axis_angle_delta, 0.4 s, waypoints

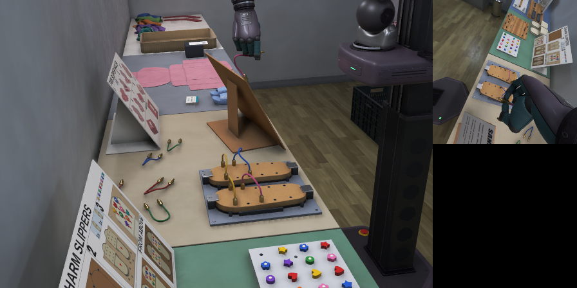R 465 127 363, -22 -30 -93, 17 92 -34, 1, tips 15 35 106, 19 56 108, 7 46 62, -10 43 56, -22 42 51. Base. Camera 737 1402 689, -10 -90 -42, -99 13 -4

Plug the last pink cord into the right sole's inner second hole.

position: 0.1 4.5 -10.1; rotation: -0.50 -0.86 0.15 21.9; gripper: 0.0; thumb: 0.3 1.7 -1.0; index: 0.3 -1.5 -1.0; middle: 0.0 0.0 0.0; ring: 0.0 0.0 0.0; little: 0.0 0.0 0.0
base: 0.0 0.0 0.0
